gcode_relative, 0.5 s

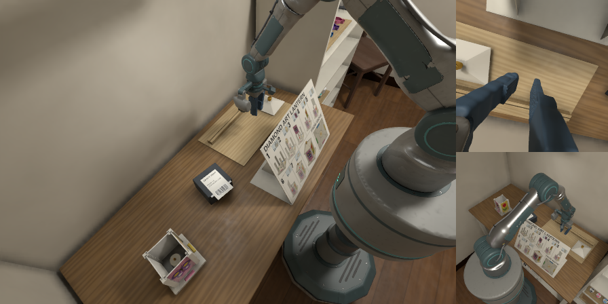R 604 -60 134, 0 0 -100, -5 100 0, 26. Base. Camera 178 533 823, 44 -40 -80, -76 -65 -9

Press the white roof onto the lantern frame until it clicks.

G91 G1 X25.0 Y-117.3 Z-10.3 A-0.1 B0.0 C1.2 S26.0
